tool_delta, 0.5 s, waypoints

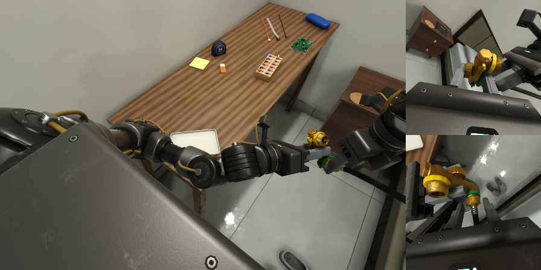R 311 438 229, -19 98 1, 96 18 22, 43. L 280 443 279, 96 13 26, 28 -64 -71, 36. Camera 645, 0 81 59, 100 0 0

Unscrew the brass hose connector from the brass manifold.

R497499496582500579500 L500501500500500500464
